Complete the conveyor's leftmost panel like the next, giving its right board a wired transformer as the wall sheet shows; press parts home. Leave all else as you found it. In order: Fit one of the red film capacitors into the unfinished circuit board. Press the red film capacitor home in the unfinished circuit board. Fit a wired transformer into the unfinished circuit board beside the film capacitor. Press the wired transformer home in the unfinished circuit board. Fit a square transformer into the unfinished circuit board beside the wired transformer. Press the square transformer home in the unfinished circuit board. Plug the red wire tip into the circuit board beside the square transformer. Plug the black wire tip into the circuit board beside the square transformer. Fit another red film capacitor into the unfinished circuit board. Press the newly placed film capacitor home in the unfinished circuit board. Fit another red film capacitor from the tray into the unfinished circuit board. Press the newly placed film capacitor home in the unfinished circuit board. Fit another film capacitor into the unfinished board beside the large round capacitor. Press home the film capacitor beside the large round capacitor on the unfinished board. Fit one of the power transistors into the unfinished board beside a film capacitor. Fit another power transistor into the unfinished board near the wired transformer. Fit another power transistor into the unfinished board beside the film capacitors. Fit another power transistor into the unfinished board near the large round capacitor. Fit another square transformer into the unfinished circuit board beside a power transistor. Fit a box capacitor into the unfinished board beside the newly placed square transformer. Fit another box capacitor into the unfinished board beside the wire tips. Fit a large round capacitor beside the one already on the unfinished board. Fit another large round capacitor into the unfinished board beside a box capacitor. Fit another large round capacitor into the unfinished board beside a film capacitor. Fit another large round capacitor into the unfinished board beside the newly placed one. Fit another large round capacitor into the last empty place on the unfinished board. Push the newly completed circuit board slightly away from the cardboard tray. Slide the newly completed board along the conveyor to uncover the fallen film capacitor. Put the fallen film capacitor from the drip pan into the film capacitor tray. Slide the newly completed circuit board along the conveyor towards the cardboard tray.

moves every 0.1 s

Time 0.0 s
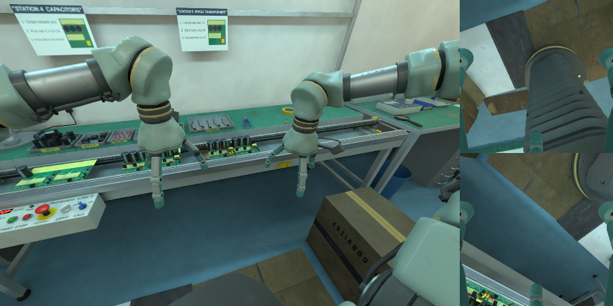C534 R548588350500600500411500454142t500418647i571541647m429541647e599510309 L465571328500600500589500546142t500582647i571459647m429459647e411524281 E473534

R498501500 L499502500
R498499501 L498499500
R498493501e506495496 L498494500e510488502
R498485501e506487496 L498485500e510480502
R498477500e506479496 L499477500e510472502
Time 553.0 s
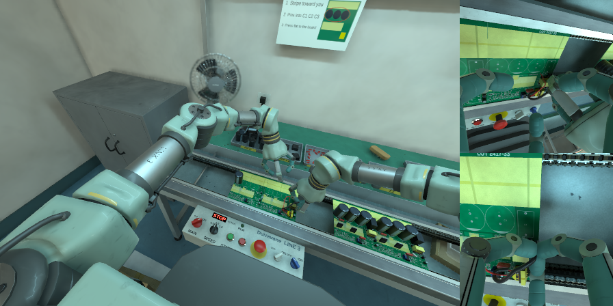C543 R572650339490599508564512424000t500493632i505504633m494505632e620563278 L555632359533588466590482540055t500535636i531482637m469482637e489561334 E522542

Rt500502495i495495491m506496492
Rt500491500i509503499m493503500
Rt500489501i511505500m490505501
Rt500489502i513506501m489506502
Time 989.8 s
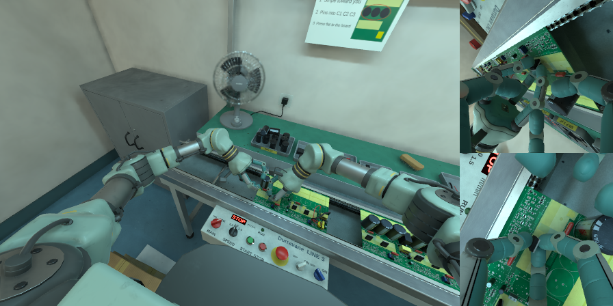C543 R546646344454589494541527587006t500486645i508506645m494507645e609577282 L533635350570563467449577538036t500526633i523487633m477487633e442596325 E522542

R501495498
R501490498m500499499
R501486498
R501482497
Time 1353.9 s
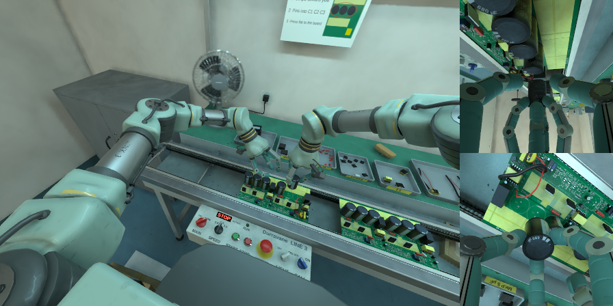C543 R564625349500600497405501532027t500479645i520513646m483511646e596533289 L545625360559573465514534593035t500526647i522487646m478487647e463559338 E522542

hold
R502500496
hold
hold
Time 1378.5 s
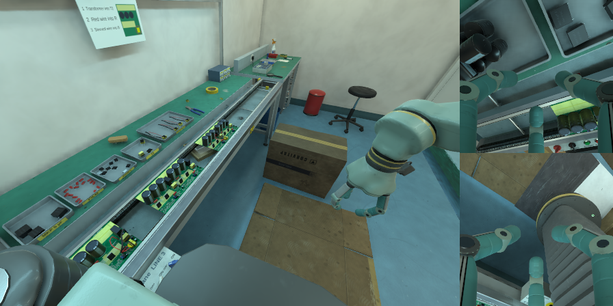C541 R581600314500600501467501405041t500471646i525514647m475514647e622515271 L333613297497600491539510591049t500533647i528484646m472484647e367558246 E522542

L446517484e501506495
L448517484e500510502
L456515487
L468511491
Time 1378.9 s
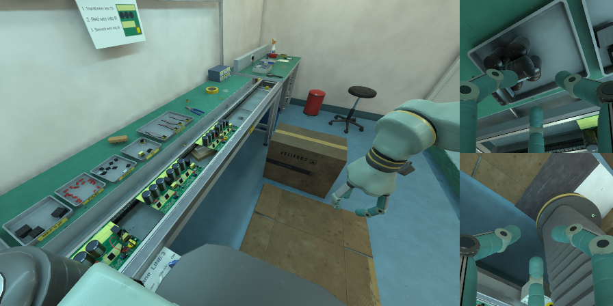C541 R581600314500600501467501405041t500471646i525514647m475514647e623515271 L311620290497600491539510592049t500533647i528484646m472484647e366560252 E522542

L483507496
hold
hold
hold
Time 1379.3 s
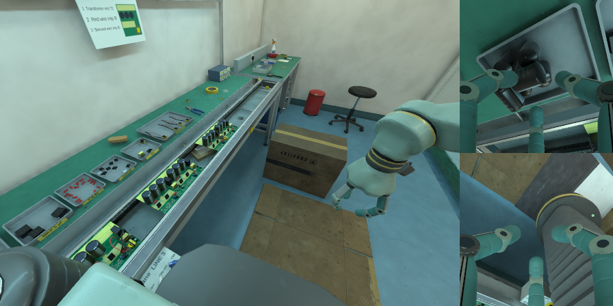C541 R581600314500600501467501405041t500471646i525514647m475514647e623515271 L308621289496600491539510592049t500533647i528484646m472484647e366560255 E522542

hold
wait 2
L502501502
L502501504
hold
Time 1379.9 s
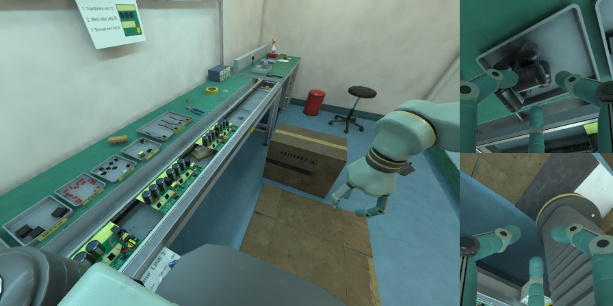C541 R581600314500600501467501405041t500471646i525514647m475514647e622515271 L308621289496600491539510592049t500533647i528484646m472484647e366560255 E522542

hold
hold
L501512498502501499500
L502523496505503498500
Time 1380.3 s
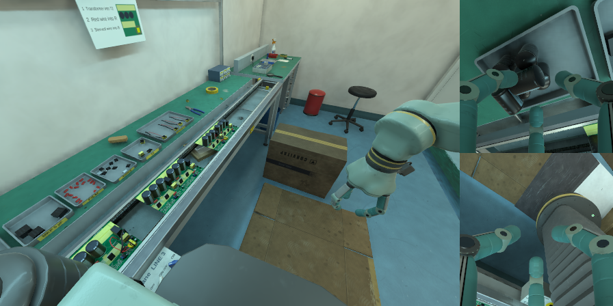C541 R581600314500600501467501405041t500471646i525514647m475514647e622515271 L308623289497600492540508591049t500533647i528484646m472484647e366561256 E522542

L502527495505503498500
L502522498
L502517500501501499500
L502514501
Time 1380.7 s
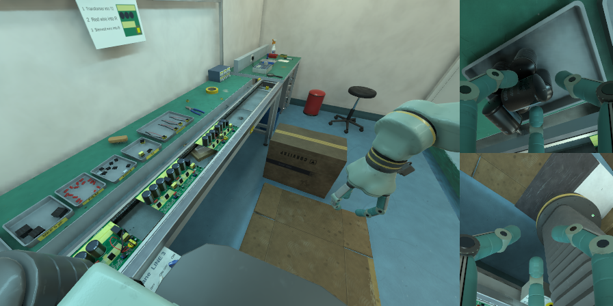C541 R581600314500600501467501405041t500471646i525514647m475514647e623515271 L308631288498600496542504591049t500533647i528484646m472484647e367566254 E522542

L502511501
L502508501
hold
hold
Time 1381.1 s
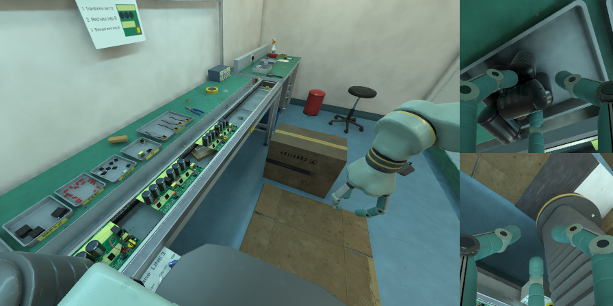C541 R581600314500600501467501405041t500471646i525514647m475514647e623515271 L308634288499600496542504590049t500533647i528484646m472484647e367568254 E522542

L502501500
Lt500495500i496502500m504503500
hold
Lt500495500m504503500
Lt500495500i496502500m505503500
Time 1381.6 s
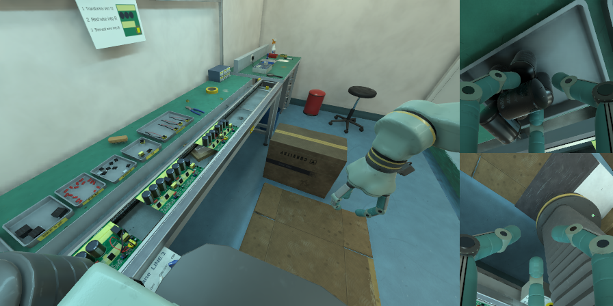C541 R581600314500600501467501405041t500471646i525514647m475514647e622515271 L308634288498600496542504590041t500528647i525486646m475486647e367568254 E522542

Lt500495500i496502500m505502500
Lt500495500i496502500m501500500
Lt500495500i500499500
Lt500495500i501499500m500499499
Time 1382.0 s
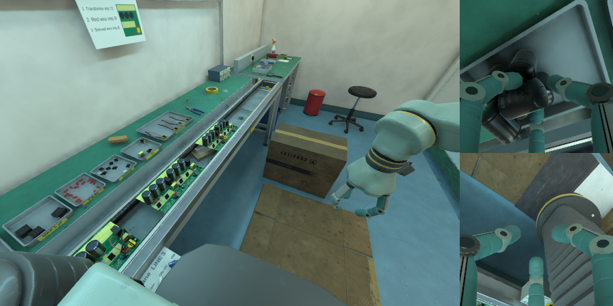C541 R581600314500600501467501405041t500471646i525514647m475514647e622515271 L308634288498600496542504591035t500522647i524487647m475487647e367568254 E522542

Lt500495500
Lt500495500
Lt500495500
Lt500495500
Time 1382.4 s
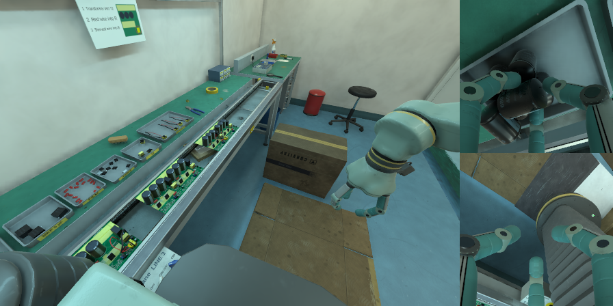C541 R581600314500600501467501405041t500471646i525514647m475514647e622515271 L308634288498600496542504590033t500516647i525486647m475486647e367568254 E522542

Lt500495500
Lt500497500
Lt500495497i491505496m508504497
Lt500490494i483510492m515509493
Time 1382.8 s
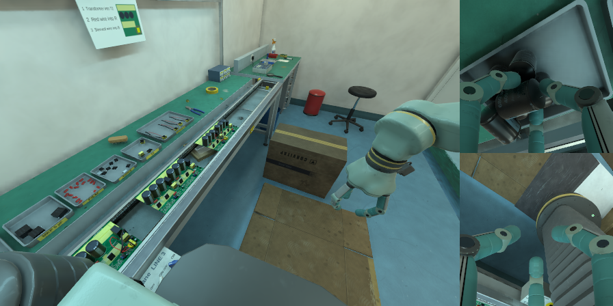C541 R581600314500600501467501405041t500471646i525514647m475514647e622515271 L308634288498600496542504590029t500512647i525486647m476486646e367568254 E522542

Lt500486492i477513489m521512490
hold
Lt500488493i480510491m519509491
hold
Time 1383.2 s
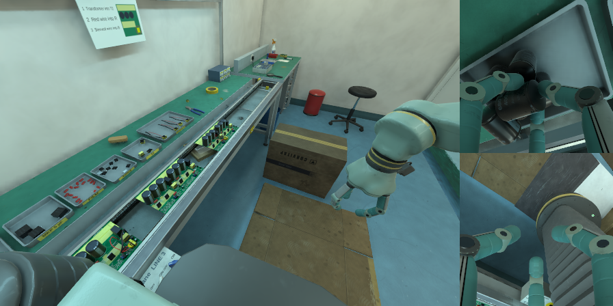C541 R581600314500600501467501405041t500471646i525514647m475514647e623515271 L308634288499600496542504590024t500510645i522488645m478489645e367568254 E522542

hold
L502498501t500487492i477511489m522510489
L502495502t500486492i477512488m523511489
L503492503
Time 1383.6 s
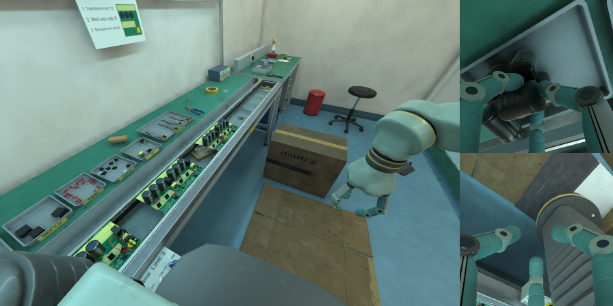C541 R581600314500600501467501405041t500471646i525514647m475514647e623515271 L308633288499600496542504591024t500510644i522488645m478488645e367568254 E522542

L503490504i476512488m523510488e501498489
L504487503
L504485503
L503479503
